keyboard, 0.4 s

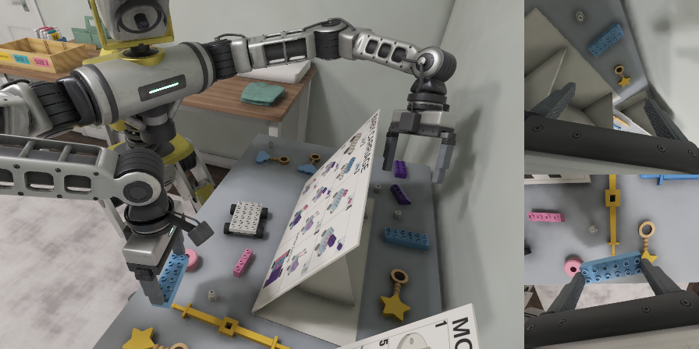R -161 462 328, 0 100 0, -15 0 -99, 89. L 306 383 514, -13 88 -46, 44 -37 -82, 110. Base. Camera 574, 0 61 80, 100 0 0

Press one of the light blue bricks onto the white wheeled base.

R> x10 L> d14 f46 w4 k3 q13 j9
